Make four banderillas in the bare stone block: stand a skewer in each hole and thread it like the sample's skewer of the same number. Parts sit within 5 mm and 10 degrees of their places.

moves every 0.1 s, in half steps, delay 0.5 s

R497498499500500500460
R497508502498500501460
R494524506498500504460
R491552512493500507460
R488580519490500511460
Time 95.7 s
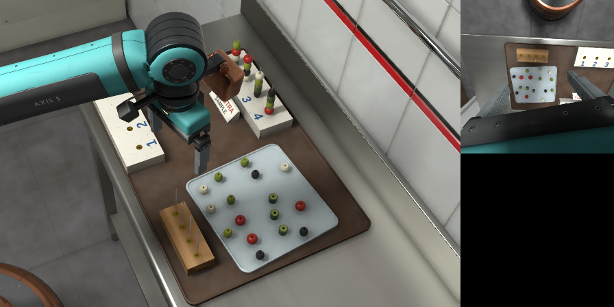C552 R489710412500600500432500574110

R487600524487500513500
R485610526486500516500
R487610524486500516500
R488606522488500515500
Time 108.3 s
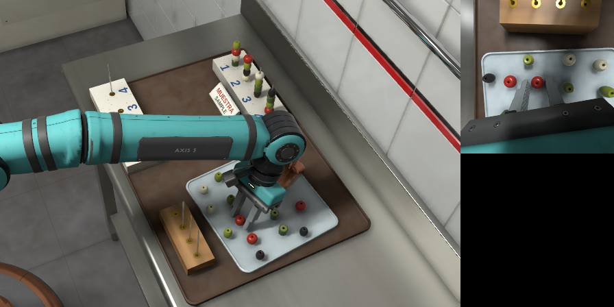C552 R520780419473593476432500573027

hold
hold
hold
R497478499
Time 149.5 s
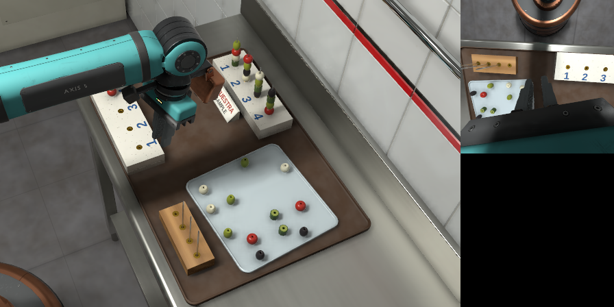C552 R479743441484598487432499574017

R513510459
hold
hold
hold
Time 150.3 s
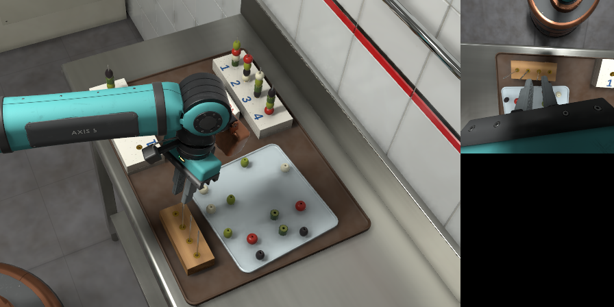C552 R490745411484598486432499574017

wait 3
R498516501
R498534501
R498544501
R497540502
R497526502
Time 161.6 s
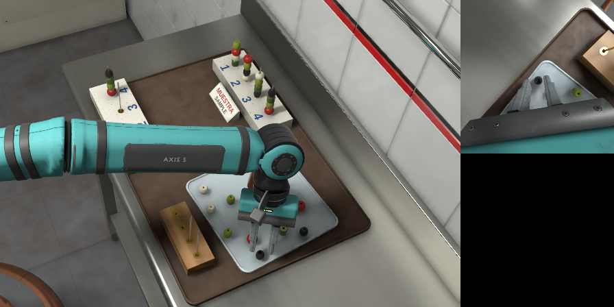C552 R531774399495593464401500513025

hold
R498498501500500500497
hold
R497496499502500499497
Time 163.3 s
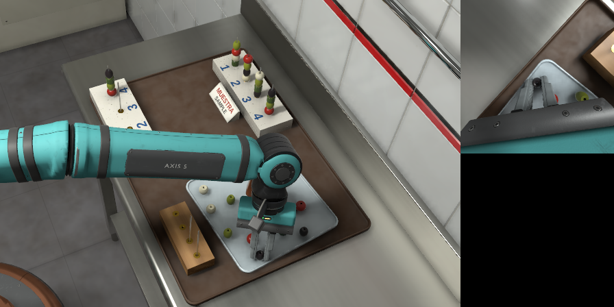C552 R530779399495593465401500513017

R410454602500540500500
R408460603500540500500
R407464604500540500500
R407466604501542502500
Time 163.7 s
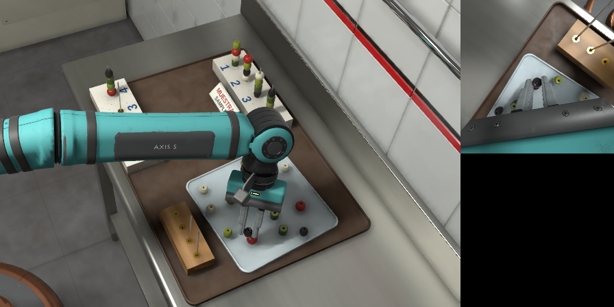C552 R522769408491593465403500525017

R408468606501542502500
R408470606501542502500
R406470607501542502500
R406472607501542502500
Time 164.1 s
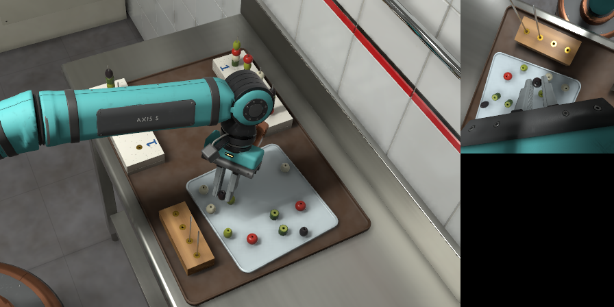C552 R508761425484593468411501546017

R408472606500542500500
R408472606500542500500
R408472606500540500500
R406472607503540501500
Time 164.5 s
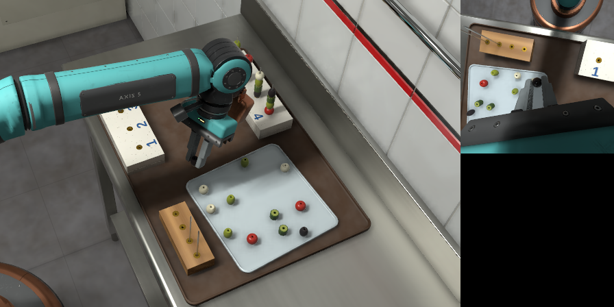C552 R493756442477593473425500566017

R408474606503542501500
R409474605503542501500
R415476599501540502500
R431482580501532502500
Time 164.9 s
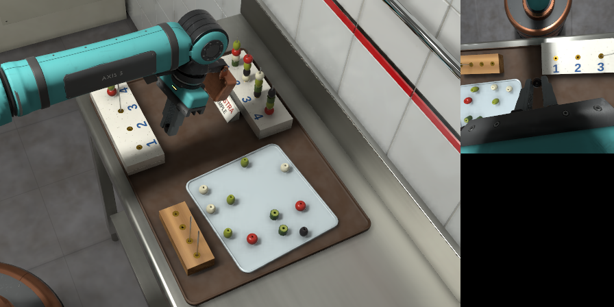C552 R478751460471593479443501582017

R450488556501522502500
R470492532
hold
hold
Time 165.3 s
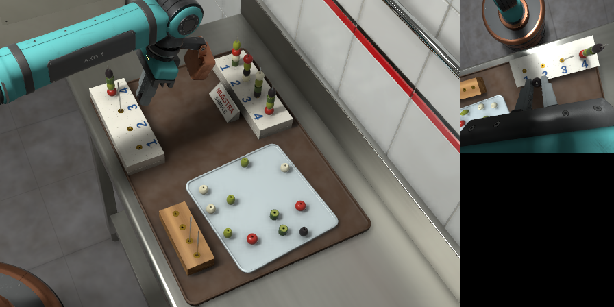C552 R463747478467593486463501593017

R497498499500502500500
hold
hold
R499498498
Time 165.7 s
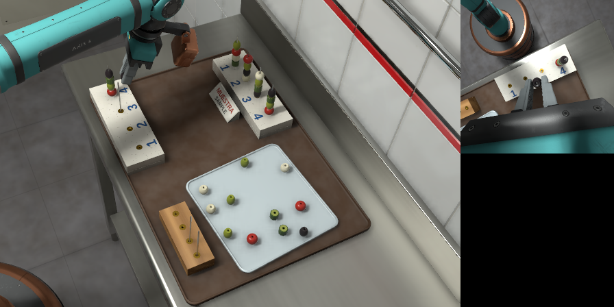C552 R454745489465593491477500597017

hold
hold
R501498497
hold
hold
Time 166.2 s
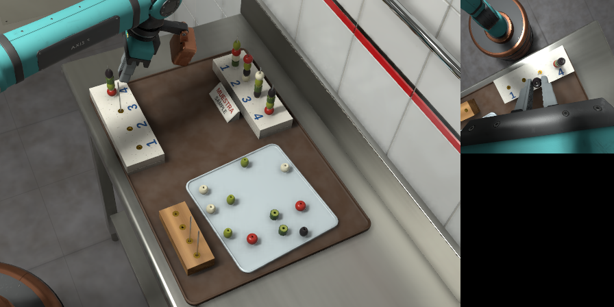C552 R453745490465593492478500598017

hold
R490500499
R483502499
R477504497
R480506498
R486512499
R493514500
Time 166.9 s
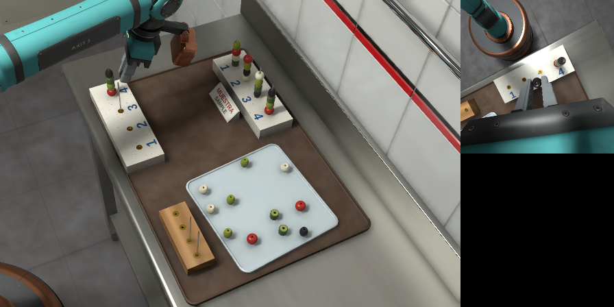C552 R454745489465593492478500598017

R497518499
R497520499
R497530499
R496540498
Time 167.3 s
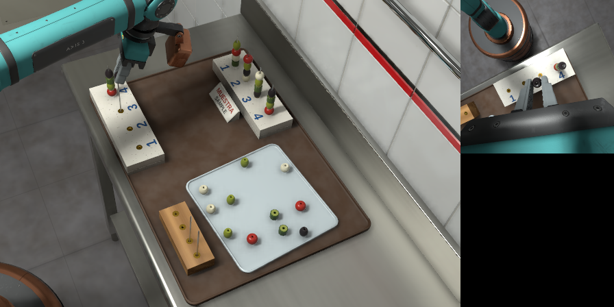C552 R450746489465593492478500598017

R496554498
R495564499
R496572500
R495572499
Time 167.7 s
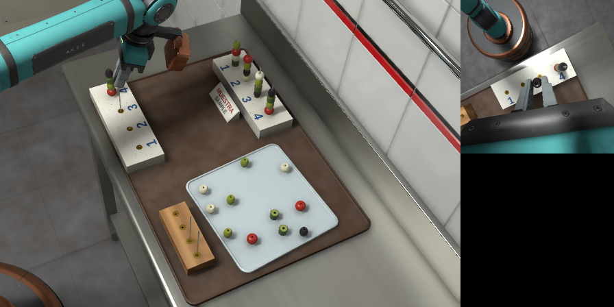C552 R450749489465593492478500598017

R496564500
R495552499
R497536499
R497524499
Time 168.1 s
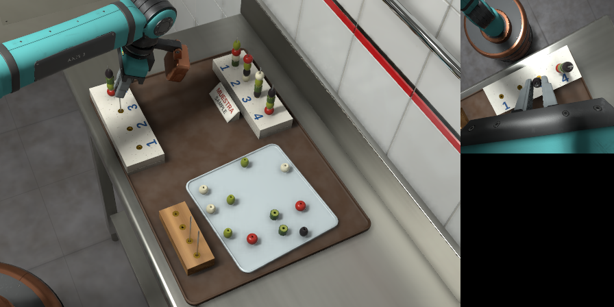C552 R450759489465593492478500598017

hold
R499504498502500499497
R499500498502500499496
R499498498502500499509
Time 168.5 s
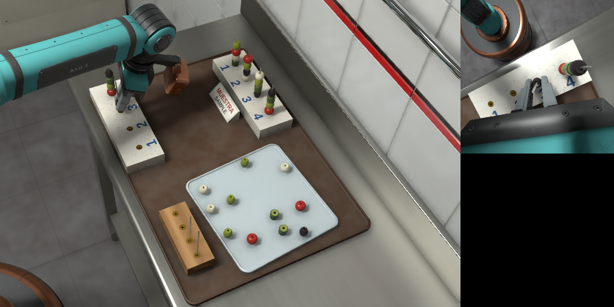C552 R449769490465593492478500598017

R499498498500500500497
R499498498500500500496
R497498499500500500509
hold
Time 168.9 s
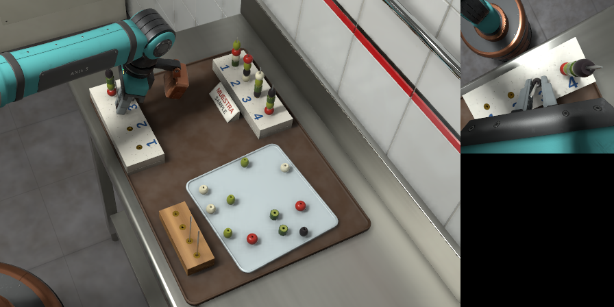C552 R449772489465593492478500598016

R497498499500500500497
R499498498500500500509
hold
hold
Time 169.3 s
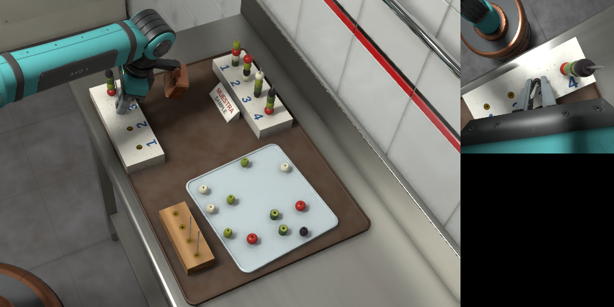C552 R449772489465593492478500598015

hold
R500498500500500500510
hold
hold
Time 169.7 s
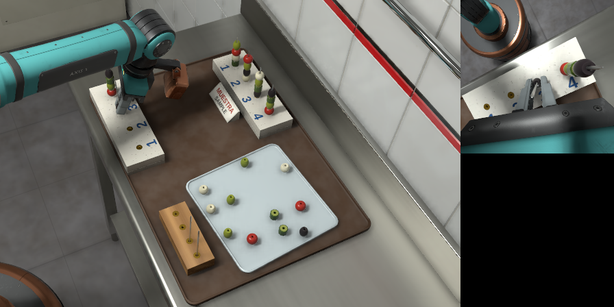C552 R449772489465593492478500598015

R497498499
R506494499
R526484496
R555476487501500497500
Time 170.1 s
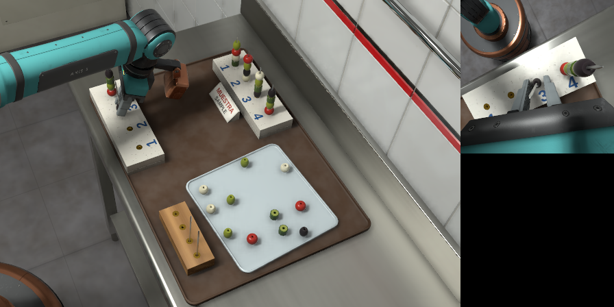C552 R449772489465593492478500598025

R584472469
R606474451500500496500
R615478434501500495500
R617486426501500495500
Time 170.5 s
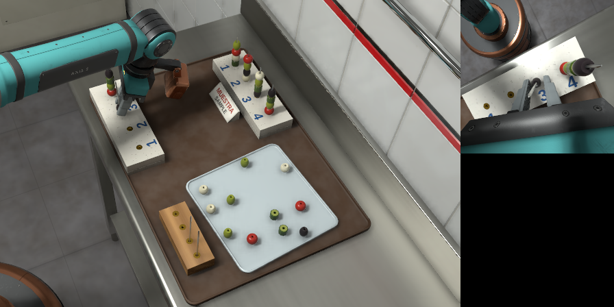C552 R450771490465593492478500598025

R614490418501500495500
R610494416501500495500
R608498413500500493500
R606498409
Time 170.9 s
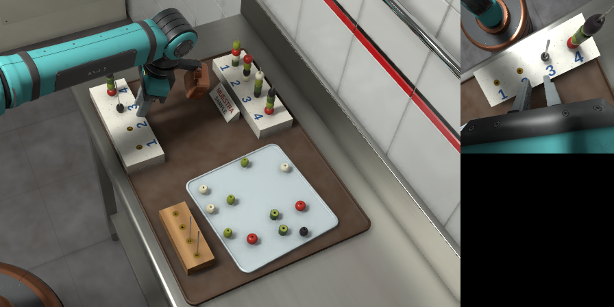C552 R464767485466594492478500598025

R605500407500498493500
R605504407500498493500
R605504407500500493500
R605506407500500493500
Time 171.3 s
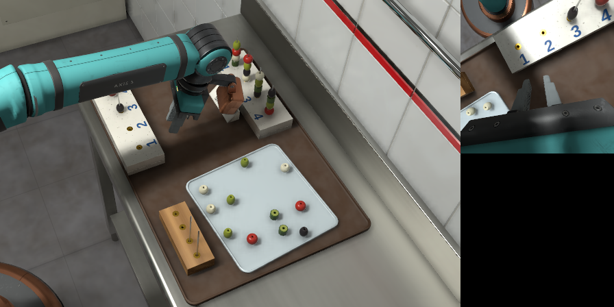C552 R483766472469595494479499598025

R605506407500500493500
R605506407500500493500
R602508407500500493500
R602510410500500493500
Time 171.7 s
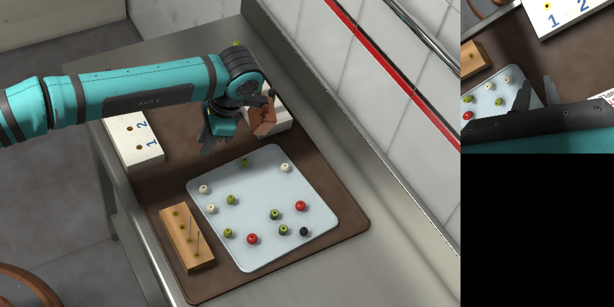C552 R501767456472596494478499598025

R598514412
R586516422500498496500
R563518442500500496500
R538514463500500496500
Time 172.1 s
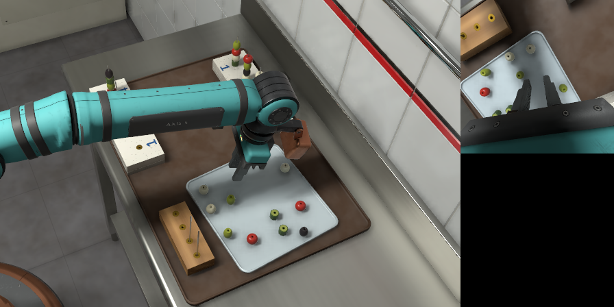C552 R519768441475597495479499598025

R517508482
hold
hold
hold
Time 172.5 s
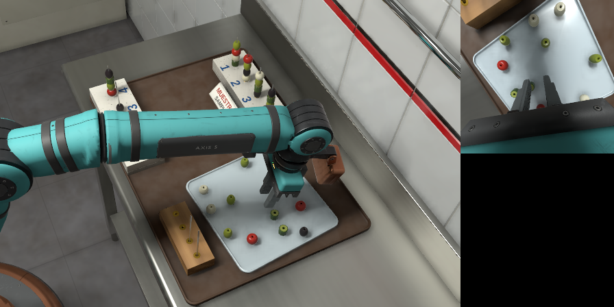C552 R535771427478597496478500598025

hold
hold
R497496502
R495496503
